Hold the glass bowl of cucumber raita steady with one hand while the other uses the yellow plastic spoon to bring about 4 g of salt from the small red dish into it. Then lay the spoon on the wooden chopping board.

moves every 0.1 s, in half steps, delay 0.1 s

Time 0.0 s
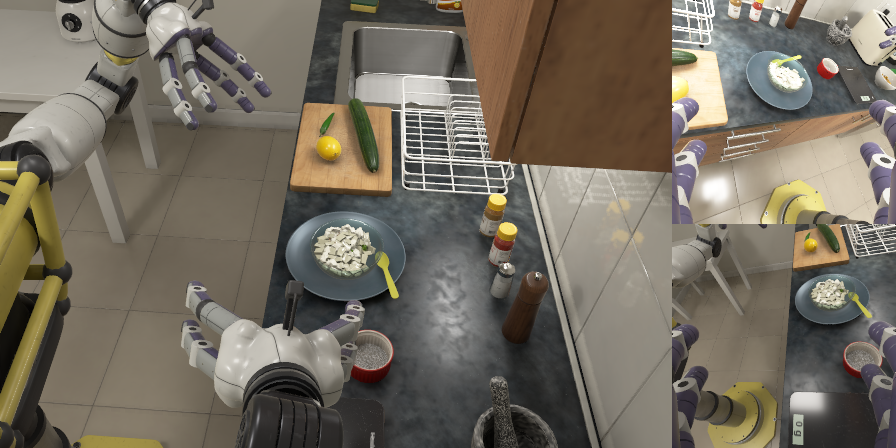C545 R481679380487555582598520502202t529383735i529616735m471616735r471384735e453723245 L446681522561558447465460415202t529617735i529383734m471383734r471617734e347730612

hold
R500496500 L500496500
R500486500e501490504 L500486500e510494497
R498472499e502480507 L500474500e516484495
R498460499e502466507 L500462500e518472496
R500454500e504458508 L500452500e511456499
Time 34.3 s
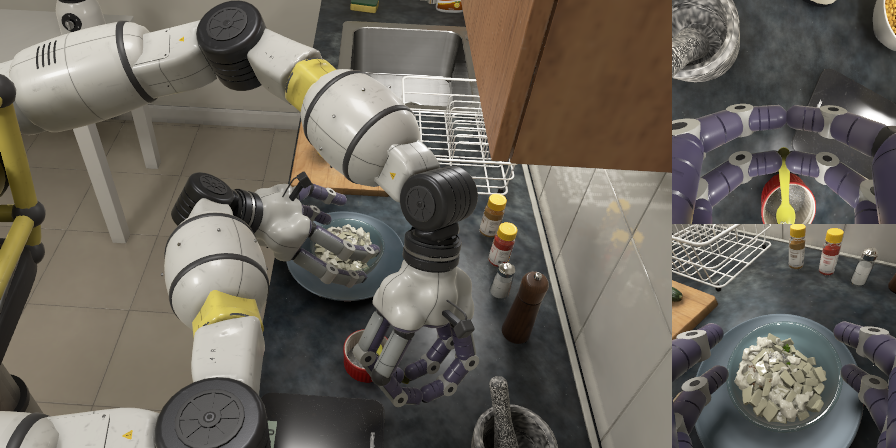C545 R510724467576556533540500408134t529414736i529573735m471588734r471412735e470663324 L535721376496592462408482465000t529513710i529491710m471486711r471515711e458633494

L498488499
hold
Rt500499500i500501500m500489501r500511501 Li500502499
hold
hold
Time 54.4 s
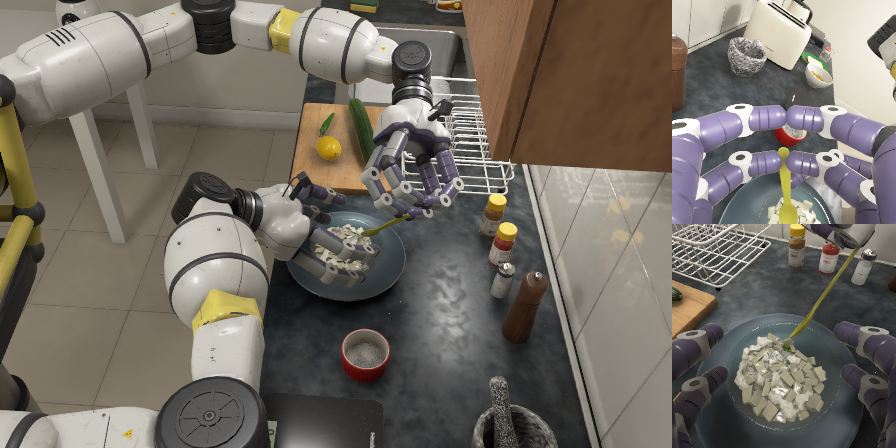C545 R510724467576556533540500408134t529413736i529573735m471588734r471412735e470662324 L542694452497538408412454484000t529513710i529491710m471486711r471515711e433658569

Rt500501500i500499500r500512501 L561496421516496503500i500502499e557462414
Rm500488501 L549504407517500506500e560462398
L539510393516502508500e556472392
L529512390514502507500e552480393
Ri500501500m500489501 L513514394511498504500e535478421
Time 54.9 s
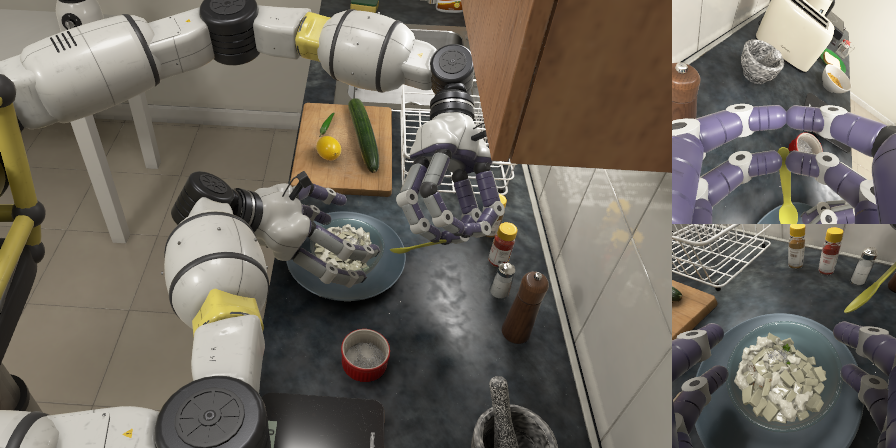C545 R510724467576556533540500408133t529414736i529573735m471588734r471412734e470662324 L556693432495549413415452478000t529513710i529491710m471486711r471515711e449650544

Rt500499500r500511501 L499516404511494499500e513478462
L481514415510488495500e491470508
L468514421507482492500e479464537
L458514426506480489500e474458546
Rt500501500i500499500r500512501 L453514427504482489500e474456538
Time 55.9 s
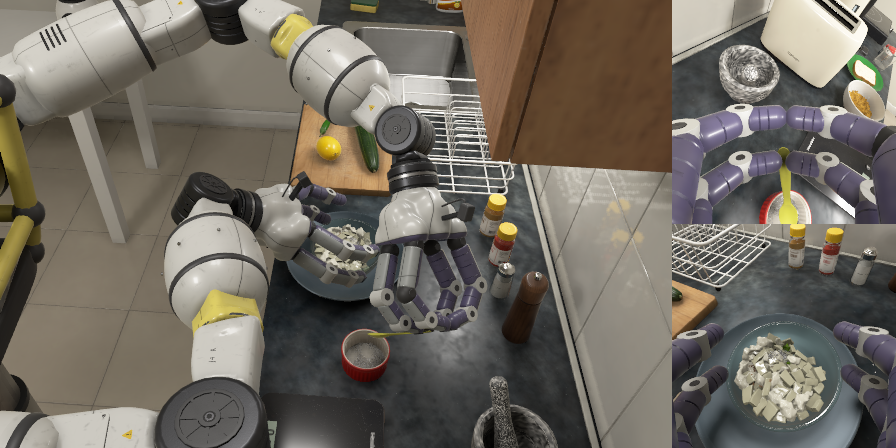C545 R510724466576556533540500408133t529414736i529573735m471588734r471412735e470663324 L544702389516559421418463456000t529513710i529491710m471486711r471515711e448634539

Rr500511501 L474542502485504488500
L480540508486506491500
L485536507489508496500
Rt500501500i500499500m500488501r500512501 L493528502497510503500
L500526500505512510500i500503499e518514472
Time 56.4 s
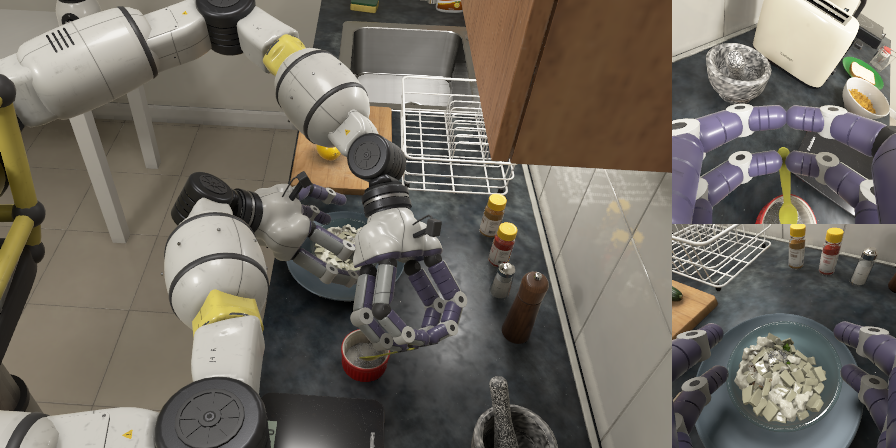C545 R510724466576556533540500408135t529413736i529574735m471588734r471412735e470662324 L538711389520549415414467461000t529513710i529491710m471486711r471515711e446647548

L506522496512516515500e526494450
L506524496517518518500e530492436
L506524496519518519500i500502499
Rt500499500i500501500m500489501r500511501 L502524494518516517500
L501518496515516512500
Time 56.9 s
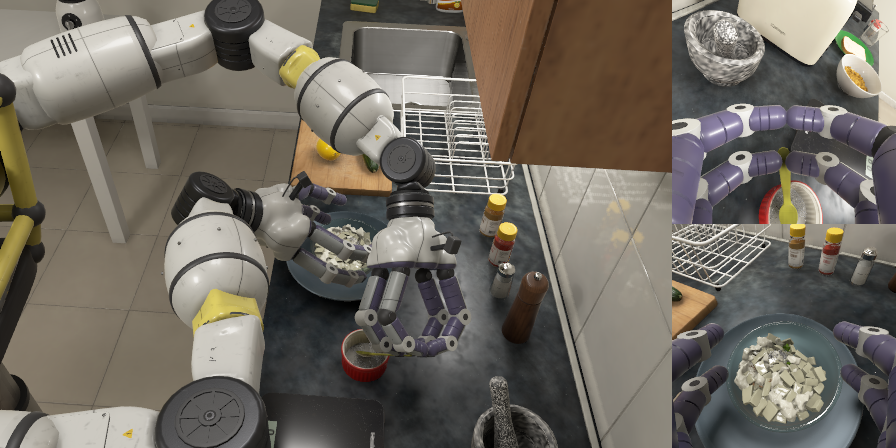C545 R510724467576556533540500408133t529414736i529573735m471588734r471412735e470662324 L538718389501559419414459469000t529513710i529491710m471486711r471515711e452649536

L502510501511512506500
L503502499513506500500
Ri500499500r500512501 L503500492516500495500
Rt500501500m500488501 L503500484524494491500
L505504480533490490500i500501499
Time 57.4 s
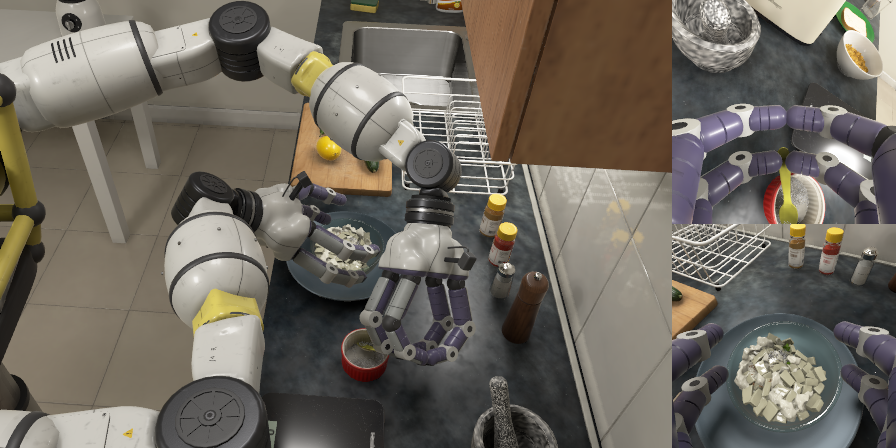C545 R510724467576556533540500408134t529413736i529574735m471588734r471412735e470662324 L538720388492567426413459472000t529513710i529491710m471486711r471515711e456646525

L504506476539488492500
L505508472540488495500e498404400
Rt500499500i500501500m500489501 L505508474539488497500
Rr500511501 L505504480535488497500
L503490484528488497500
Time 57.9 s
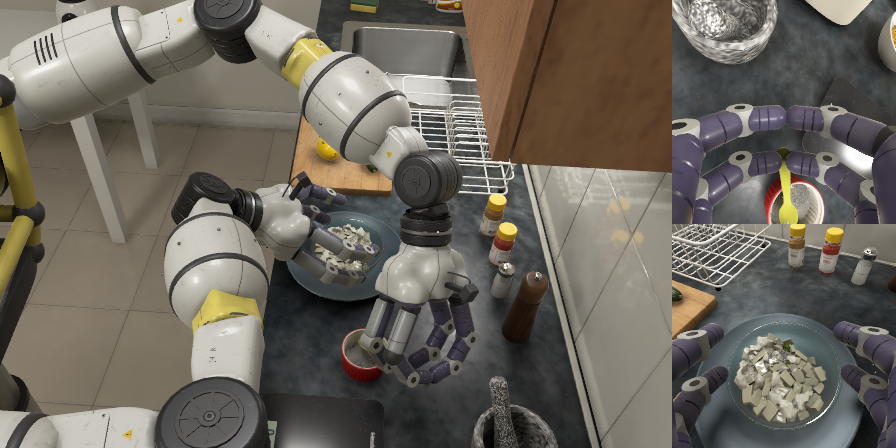C545 R510724467576556533540500408133t529414736i529573735m471588734r471412734e470663324 L540724383501586449415474454000t529513710i529491710m471486711r471515711e455626506

L502478488521490494500
Ri500499500r500512501 L500474494512494496500
Rt500501500 L498478495506496496500
Rm500488501 L500488500
Li500502499
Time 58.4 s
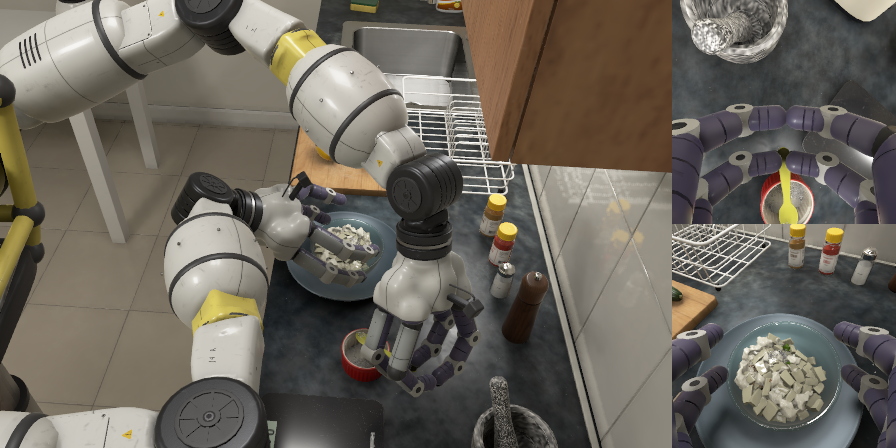C545 R510724467576556533540500408134t529414736i529573735m471588734r471412735e470663324 L540719381507593463418484445000t529513710i529491710m471486711r471515711e453615494

Ri500501500m500489501
Rt500499500r500511501
hold
L502500501
L509498510502500501500
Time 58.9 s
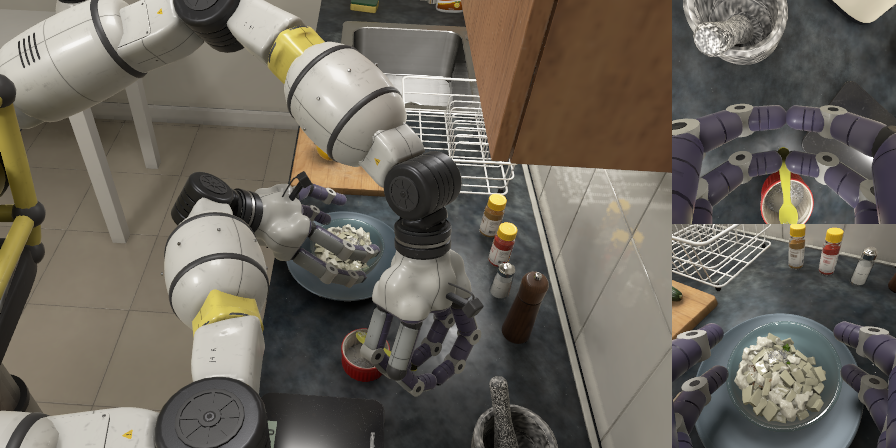C545 R510724466576556533540500408134t529414736i529574735m471588734r471412735e470663324 L540719381508593463418485444000t529513710i529491710m471486711r471515711e452615493

Rt500501500i500499500r500512501 L520496522504498499500
Rm500488501 L533492539509496499500e498494489
L544490551511494498500e499494485
L552488558513494498500e500498483
Ri500501500m500489501 L556490564514494496500
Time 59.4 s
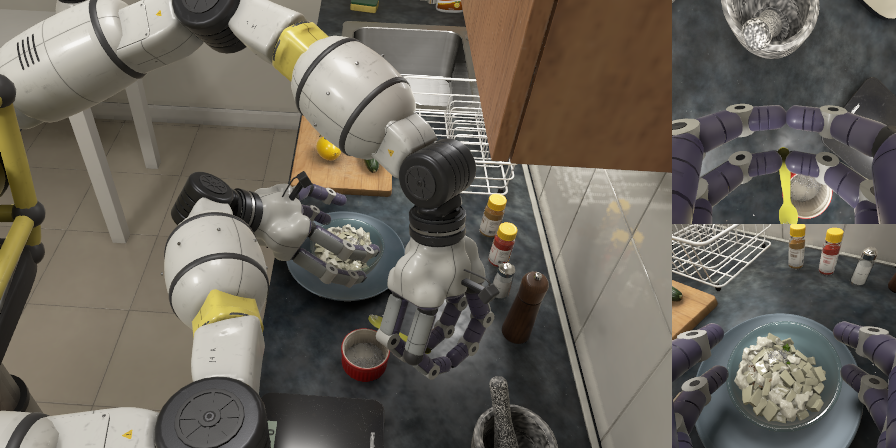C545 R510724466576556533540500408133t529414736i529573735m471588734r471412735e470663324 L548717390510595469420489441000t529513710i529491710m471486711r471515711e452614492

Rt500499500r500511501 L556490564516494497500
L553488567516492497500e507520492
L546488571510492497500
L535490577503492497500
Rt500501500i500499500r500512501 L517490586494494500500
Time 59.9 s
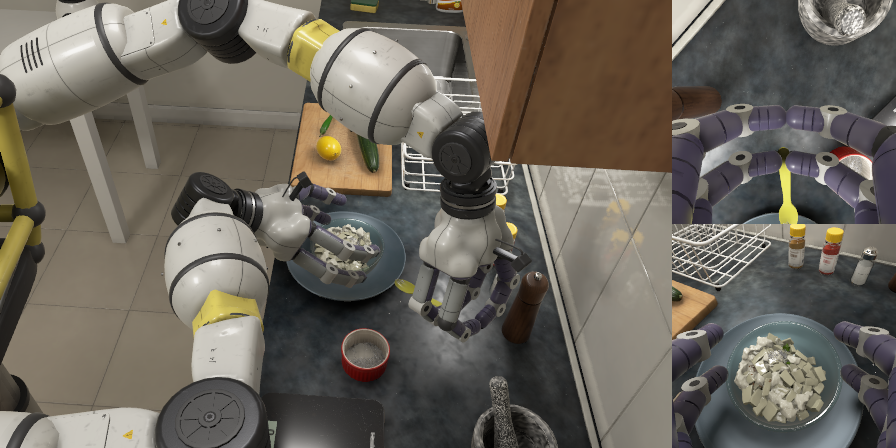C545 R510724467576556533540500408135t529414736i529574735m471588734r471412735e470663324 L562714408512597479423496436000t529513710i529491710m471486711r471515711e454618491

Rm500488501 L504488594484494503500
L493490601477494505500i500503499
L483490598473496505500e475512633
L471488585471498505500e467514634
Rt500499500i500501500m500489501 L460484573470500502500i500502499e458516636
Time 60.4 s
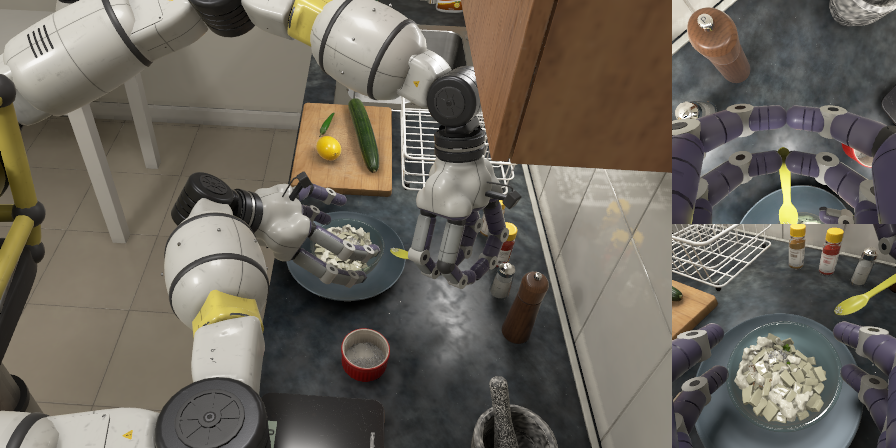C545 R510724466576556533540500408133t529414736i529573735m471588734r471412735e470662324 L561711432511593464427483434000t529513710i529491710m471486711r471515711e451619517

Rr500511501 L448480558469502498500
L438476546468504493500
L432476538468508493500
Ri500499500r500512501 L433478534468510493500
Rt500501500m500488501 L445482530468512495500
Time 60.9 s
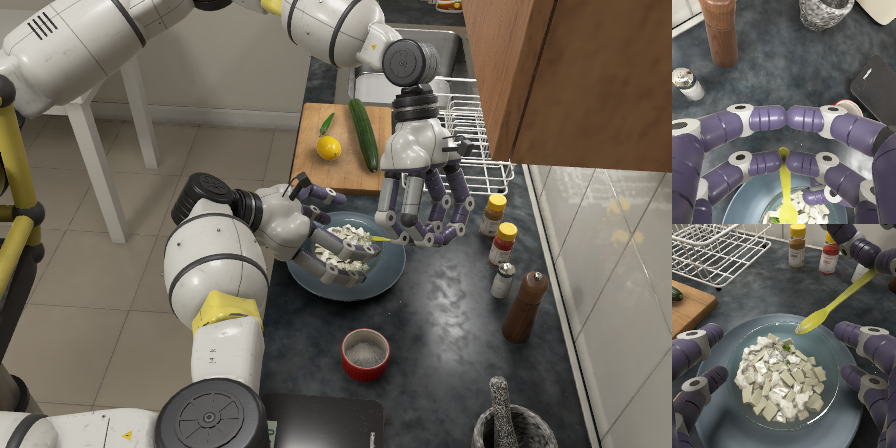C545 R510724466576556533540500408134t529414736i529574735m471588734r471412735e470663324 L546705444515579441424471442000t529513710i529491710m471486711r471515711e436624553

L457484526465514498500e466572575
L474484521464518500500i500501499
L483486518464522500500
Rt500499500i500501500m500489501r500511501 L488490515463522502500
L490492518461520502500
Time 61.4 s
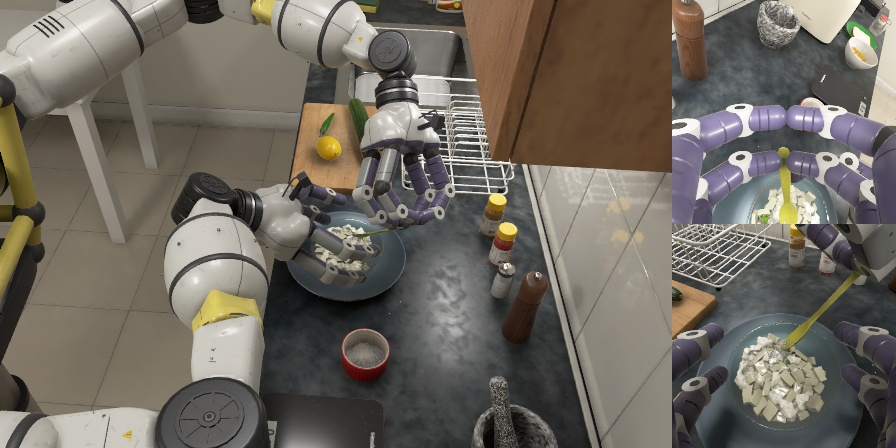C545 R510724466576556533540500408133t529414736i529573735m471588734r471412735e470663324 L537700450508559420416461463000t529513710i529491710m471486711r471515711e427640572

L492492518464520500500
L494492519466518499500
Ri500499500m500488501 L494494513473514499500
Rt500501500r500512501 L495498509481510500500
hold
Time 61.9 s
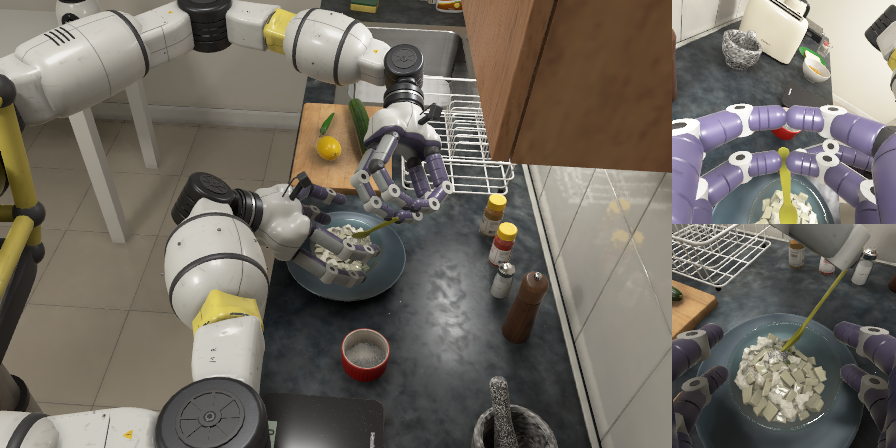C545 R510724467576556533540500408134t529413736i529573735m471588734r471412735e470663324 L535697454495536407412455487000t529513710i529491710m471486711r471515711e429659574

Li500502499
hold
Rt500499500i500501500r500511501
Rm500489501
hold
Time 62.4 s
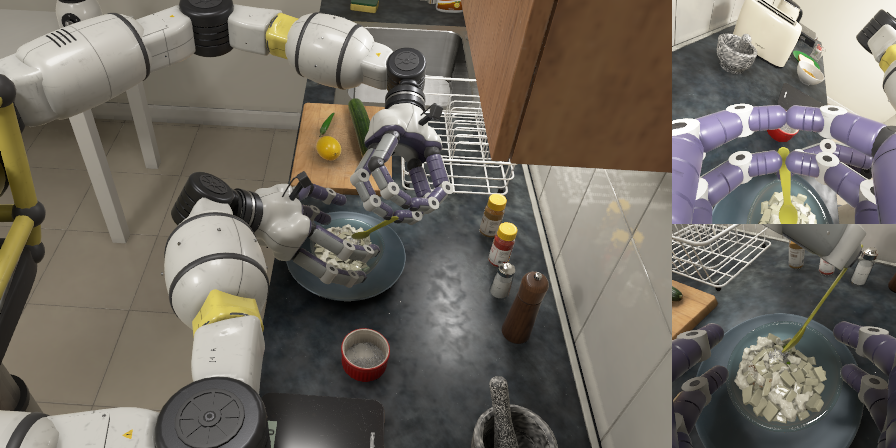C545 R510724467576556533540500408134t529414736i529573735m471588734r471412735e470663324 L534697454494534406412454490000t529513710i529491710m471486711r471515711e429662573

hold
L497494501503502499500
Rt500495500i500509501m500496502r500504502 L493486502508506496500e504470493
Rt500488499i500522500m500508501r500492501 L488478504515510493500e505458491
Rt500486499i500528499m500514500r500485500 L483474511520512490500e505452491
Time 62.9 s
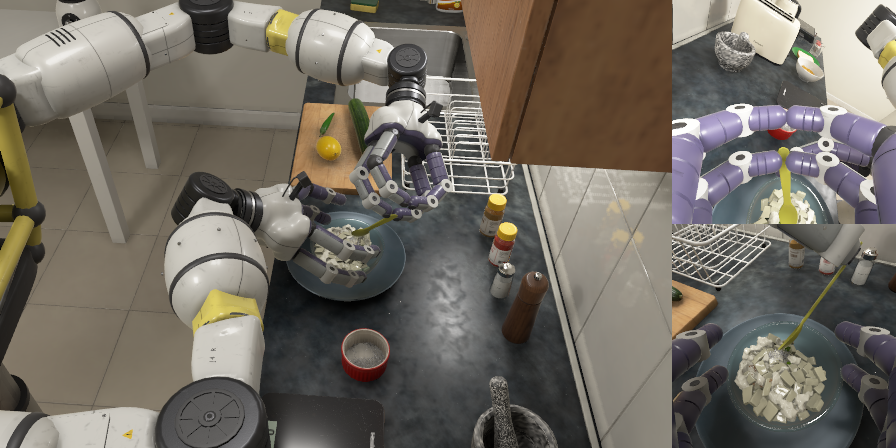C545 R510724467576556533540500408142t529411736i529578736m471589735r471411735e470663324 L533695454492537407411456490000t529513710i529491710m471486711r471515711e430660573

Rt500489499i500521498m500515499r500484499 L481478525524512491500e503450492
R498502499t500493500m500509499r500490499 L481486538524514491500e498452493
R489496494t500496500r500497500 L482490547522514491500
R478490490t500499500 L481494550522514491500
R460484482i500501500r500501500 L479496554524514491500i500503499
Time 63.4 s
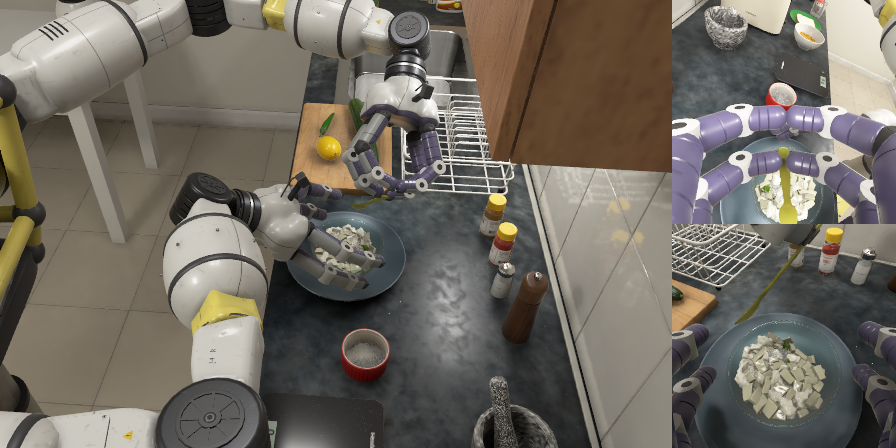C545 R508724466576556533540500408182t529396735i529603735m471604735r471396735e470662324 L529692464487555417406466493000t529513710i529491710m471486711r471515711e429649572

R447480475 L479500554524514491500
R433476468 L477504554524516491500e489464501
R424476468 L474512552527516490500i500502499e489462501
R422476467 L472516550529516489500e491466501
R423478465 L472524550531518490500e489468501
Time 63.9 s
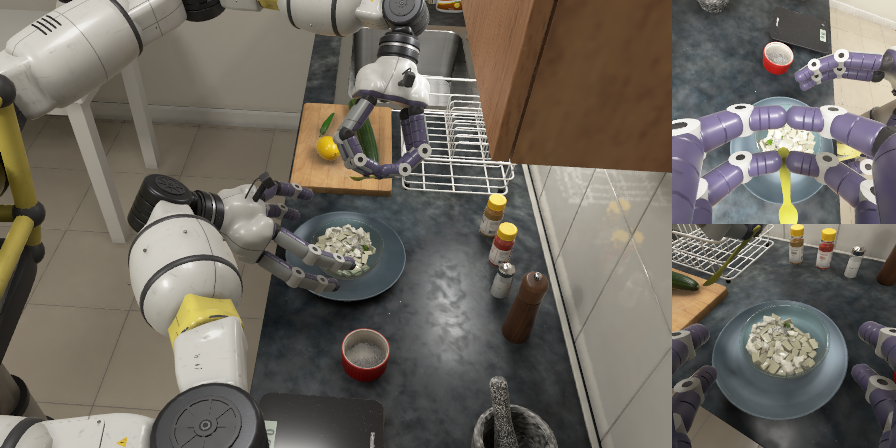C545 R492718459576555535541501409182t529396735i529604735m471604735r471397735e470659320 L522694478484572432403477499000t529513710i529491710m471486711r471515711e425640574

R440480473 L469528547529518489500e486468504
R458488481 L470532549532518488500
R482496492 L469534553532518488500
R494500498 L470536557532518488500
L470538557532518488500
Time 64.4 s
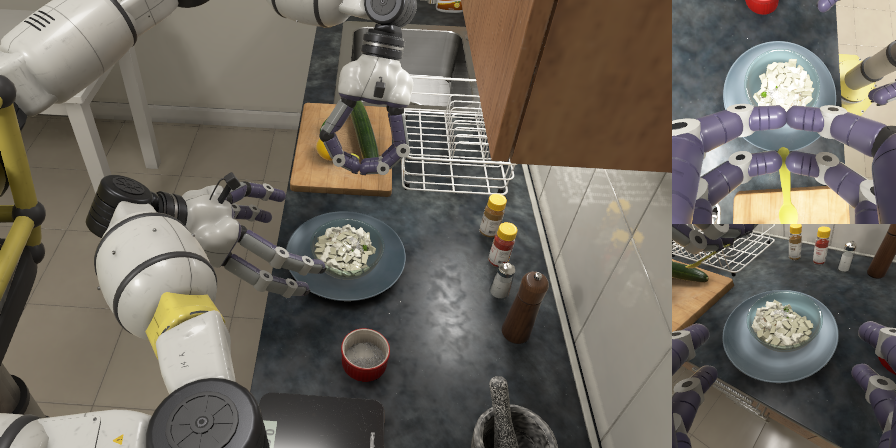C545 R480714453576555534541500409182t529396735i529604735m471604735r471397735e470657320 L515703493485588456401488509000t529513710i529491710m471486711r471515711e420634577

L469538559532518488500i500501499e476480515
L470540564531518490500e473482516
L471542566531518490500e473488518
L470546570531518490500e469494521
L472544569529516489500e467494522
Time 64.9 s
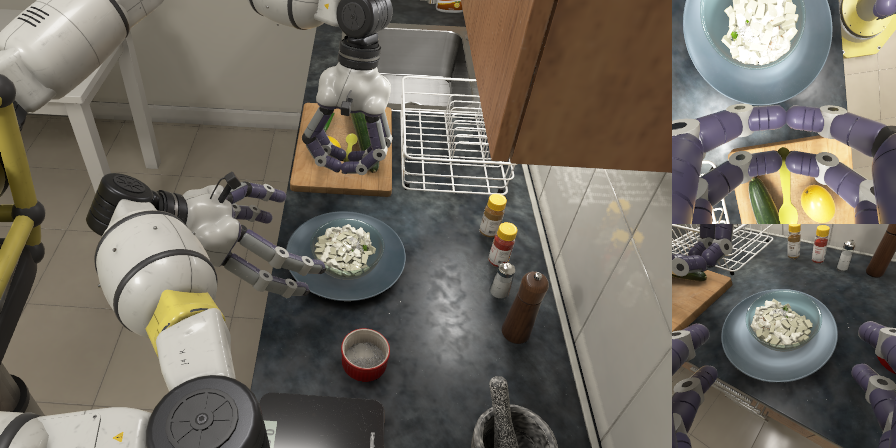C545 R480714453576556533540500408182t529396735i529604735m471604735r471397735e470656321 L507714511492598482403496523000t529513710i529491710m471486711r471515711e412631583

L477550562527514490500
L483556549522512493500
L490562528512506496500
L495566515507502498500
L496562505
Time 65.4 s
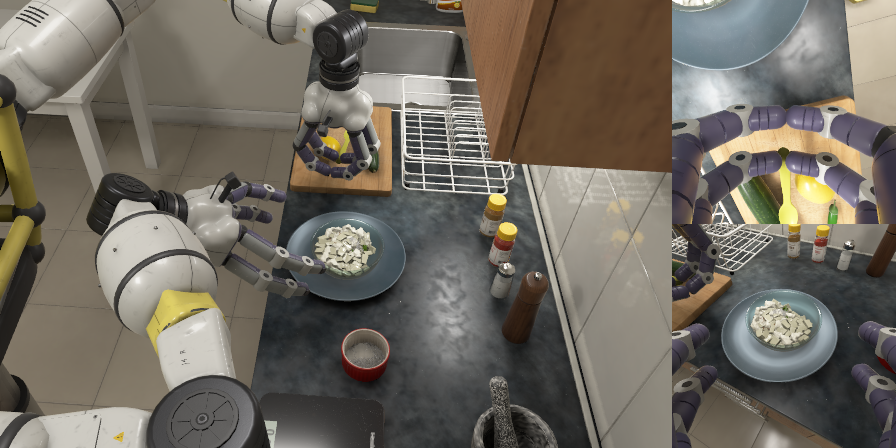C545 R480714453576556533540500408182t529396735i529604735m471604735r471397735e470656321 L503729524499600500405499532000t529513710i529491710m471486711r471515711e406633589

L500552500e507510498
L501538498i500502499e504508499
L501526498e504508499
L498516499
L499510502
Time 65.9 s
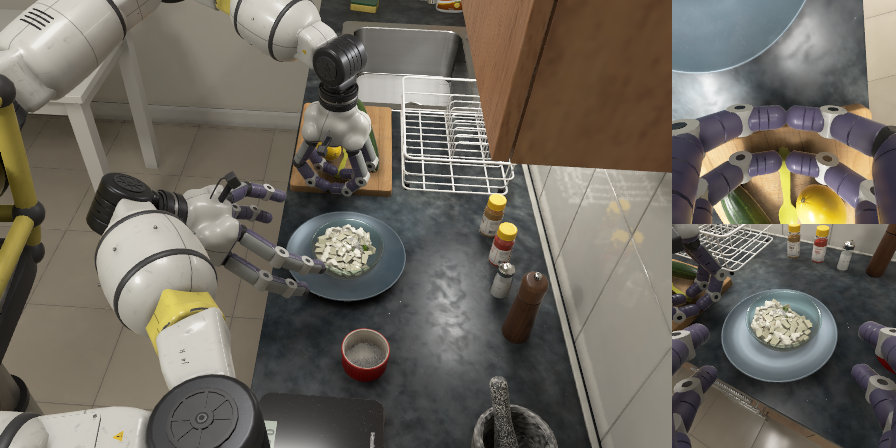C545 R480714454576556533540500408182t529396735i529604735m471604735r471397735e470656321 L503740525499600501405498532000t529513710i529491710m471486711r471515711e407636588

L500504500
hold
hold
hold
L500500500497500501500t500501500i500500499m500501499r500498499
L500498500495500502500t500507501i500492500m500495499r500505499
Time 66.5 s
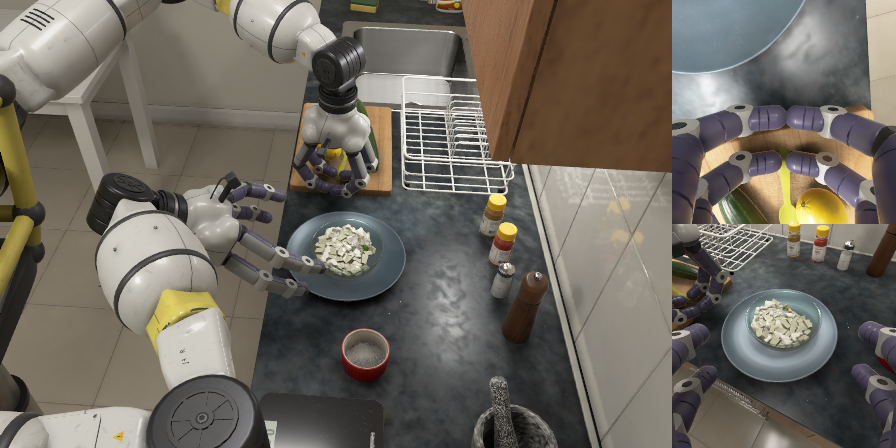C545 R480714453576556533540500408182t529396735i529604735m471604735r471397735e470656321 L503741525499600501405499532000t529513710i529491710m471486711r471515711e407637589

Lt500515504i500482501m500487500r500512500
Lt500515500i500481501m500485500r500515500
Lt500510500
hold
Lt500500499
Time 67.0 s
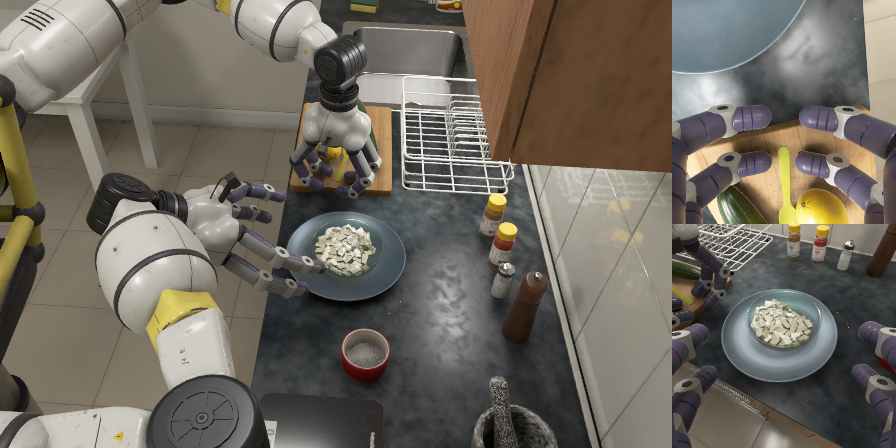C545 R480714453576556533540500408182t529396735i529604735m471604735r471397735e470656321 L503741524498600499405498532031t529529711i529472710m471472710r471528710e407638589

hold
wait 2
L500494500
L498484499
L496470501
L494460500
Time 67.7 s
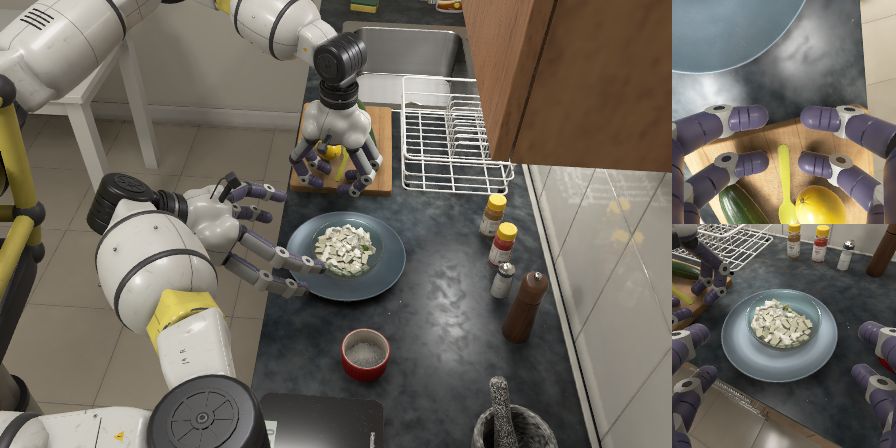C545 R480714454576556533540500408182t529396735i529604735m471604735r471397735e470656321 L503738524498600499405499532033t529529710i529470710m471470711r471530710e407637589

L488450498
L482440496e484476503
L473430493e480470504
L465422490e477470505
L465422492e477474507
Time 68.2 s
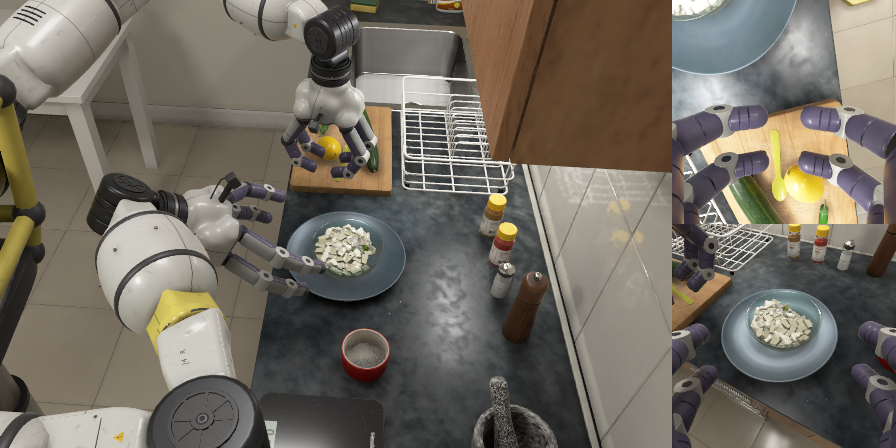C545 R480714453576556533540500408182t529396735i529604735m471604735r471397735e470657321 L498723523499600499405500532033t529529710i529470710m471470711r471530710e402632591

L467428493e480474504
L473448493
L482464496
L492482497
hold
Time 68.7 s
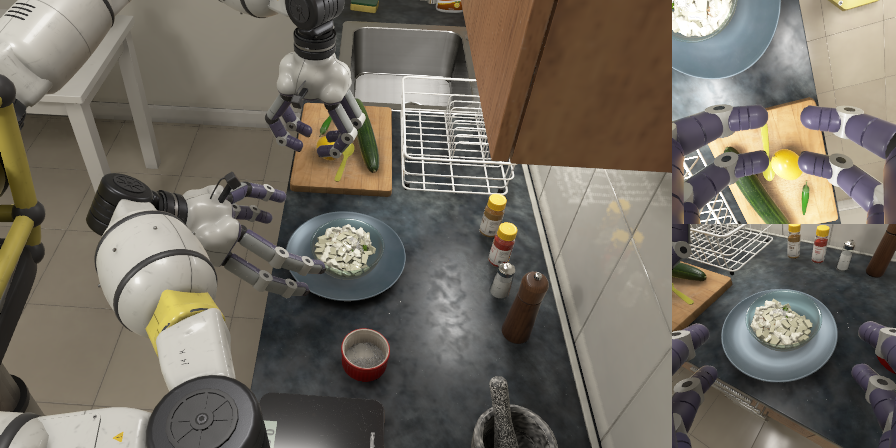C545 R480714453576556533540500408182t529396735i529604735m471604735r471397735e470656321 L491708522499600499405500532033t529529710i529470710m471470711r471530710e396627593

hold
hold
hold
hold
hold
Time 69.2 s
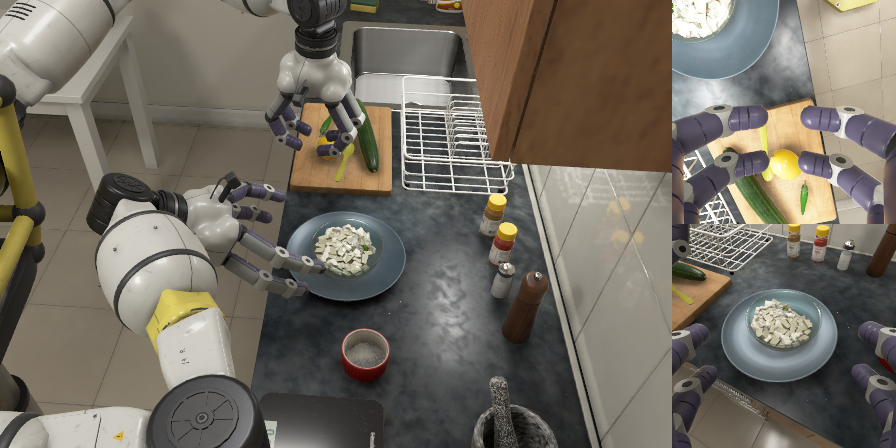C545 R480714453576556533540500408182t529396735i529604735m471604735r471397735e470656321 L491708522498600499405499532033t529529710i529470710m471470711r471530710e397627592

hold
hold
hold
hold
hold
